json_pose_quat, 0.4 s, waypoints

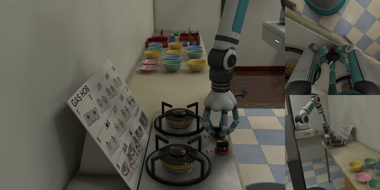R 382 328 34, -1 0 -100, 41 91 -1, 33, tips 0 -24 146, 24 -7 145, 15 20 146, -14 20 146, -24 -7 145. Base. Camera 505 1265 521, 13 -93 -35, -99 -13 -4
{"arm": {"position": [0.382, 0.328, 0.034], "rotation": [0.004, -0.209, -0.978, 0.003], "gripper": 0.033, "thumb": [0.000, -0.024, 0.146], "index": [0.024, -0.007, 0.145], "middle": [0.015, 0.020, 0.146], "ring": [-0.014, 0.020, 0.146], "little": [-0.024, -0.007, 0.145]}, "base": [0.000, 0.000, 0.000]}

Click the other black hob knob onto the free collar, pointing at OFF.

{"arm": {"position": [0.382, 0.328, 0.047], "rotation": [0.005, -0.209, -0.978, 0.002], "gripper": 0.038, "thumb": [0.000, -0.027, 0.145], "index": [0.026, -0.008, 0.144], "middle": [0.016, 0.021, 0.145], "ring": [-0.015, 0.021, 0.145], "little": [-0.025, -0.007, 0.144]}}
